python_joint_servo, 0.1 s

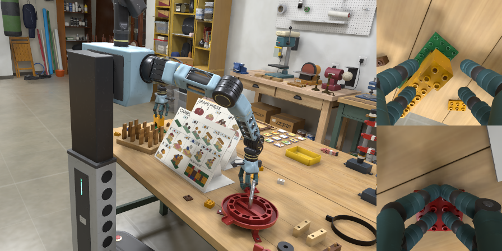R joints 72 82 -123 81 97 -39 -58, 321 -548 804, 0 0 -100, 60 80 0, 0, tips 19 -5 131, 19 7 132, -19 11 132, -19 -10 132. L joints 67 31 -82 60 75 -76 41, 575 223 897, 1 -2 -100, -98 -19 -1, 45, tips 19 31 131, 19 -31 131, -19 -37 131, -19 31 131. Torso joints 802. Base. Camera -847 -1072 1501, 75 57 -33, 62 -78 7
right.servo_j([1.259, 1.433, -2.144, 1.407, 1.698, -0.689, -1.004])
right.gripper.move(0.000)
right.move_thumb(0.019, -0.005, 0.131)
right.move_index(0.019, 0.007, 0.132)
right.move_middle(-0.019, 0.011, 0.132)
right.move_ring(-0.019, -0.010, 0.132)
left.servo_j([1.163, 0.533, -1.424, 1.047, 1.308, -1.321, 0.713])
left.gripper.move(0.045)
left.move_thumb(0.019, 0.031, 0.131)
left.move_index(0.019, -0.031, 0.131)
left.move_middle(-0.019, -0.037, 0.131)
left.move_ring(-0.019, 0.031, 0.131)
torso.move(0.802)
base.move(0.000, 0.000, 0.000)

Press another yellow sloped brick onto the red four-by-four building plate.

right.servo_j([1.361, 1.587, -2.064, 1.561, 1.581, -0.864, -0.962])
right.move_thumb(0.019, 0.000, 0.129)
right.move_index(0.019, 0.000, 0.128)
right.move_middle(-0.019, 0.003, 0.129)
right.move_ring(-0.019, -0.003, 0.129)
left.servo_j([1.163, 0.669, -1.414, 1.263, 1.299, -1.367, 0.889])
left.move_middle(-0.019, -0.031, 0.131)
left.move_ring(-0.019, 0.030, 0.131)
